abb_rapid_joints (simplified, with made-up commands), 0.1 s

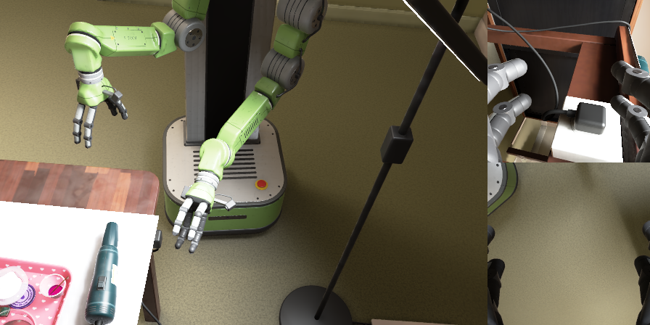R joints 55 -47 52 109 137 140 110, 256 -370 693, 19 4 -98, 81 -58 13, 126, tips 18 -74 147, 18 74 147, -18 74 147, -18 -74 147. L joints -43 16 -10 69 -94 -24 -66, 587 -156 636, 91 -37 -20, 20 -3 98, 74, tips 18 45 147, 18 -45 147, -18 -45 146, -18 51 147. Torso joints 544. Camera 1229 -154 1712, -63 12 -77, 10 99 7
T_ROB_R: MoveAbsJ [54.7,-46.7,51.5,109.0,136.8,139.9,110.3], v10, fine, tool0;
T_ROB_R: g_MoveTo 126.1;
T_ROB_R: Set_thumb [18.4,-73.8,146.7];
T_ROB_R: Set_index [18.4,73.6,146.7];
T_ROB_R: Set_middle [-18.4,73.6,146.7];
T_ROB_R: Set_ring [-18.4,-73.6,146.7];
T_ROB_L: MoveAbsJ [-42.9,15.7,-10.3,68.8,-94.2,-23.9,-66.3], v10, fine, tool0;
T_ROB_L: g_MoveTo 74.2;
T_ROB_L: Set_thumb [18.4,45.1,146.6];
T_ROB_L: Set_index [18.4,-45.1,146.6];
T_ROB_L: Set_middle [-18.4,-44.9,146.4];
T_ROB_L: Set_ring [-18.4,50.7,146.9];
Set_torso [544.1];

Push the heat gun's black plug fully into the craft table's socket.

T_ROB_R: MoveAbsJ [54.5,-46.7,51.4,109.0,136.8,139.9,110.4], v30, fine, tool0;
T_ROB_L: MoveAbsJ [-41.0,9.3,-8.3,76.6,-87.0,-21.4,-76.2], v400, fine, tool0;
T_ROB_L: g_MoveTo 74.7;
T_ROB_L: Set_thumb [18.4,45.5,146.6];
T_ROB_L: Set_middle [-18.4,-45.5,146.3];
T_ROB_L: Set_ring [-18.4,45.7,146.9];
